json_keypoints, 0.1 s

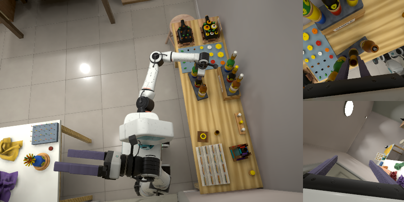R -105 -148 1023, -97 8 24, -20 36 -91, 128. L 425 509 180, 0 0 -100, -20 -98 0, 31. Base. Camera 224 -209 1694, -10 33 -94, 99 0 -10
{"right": {"points": [11.0, -157.8, 993.9, -90.5, -174.7, 1090.3, -119.5, -121.2, 955.4]}, "left": {"points": [424.4, 509.0, 300.1, 419.4, 483.9, 180.1, 429.7, 533.9, 180.1]}, "base": [0.0, 0.0, 0.000]}

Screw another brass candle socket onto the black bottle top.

{"right": {"points": [10.7, -157.1, 994.1, -90.8, -173.9, 1090.4, -119.9, -120.6, 955.4]}, "left": {"points": [423.6, 509.5, 299.2, 417.7, 501.4, 179.2, 429.7, 517.4, 179.2]}, "base": [-0.1, 0.0, 0.000]}
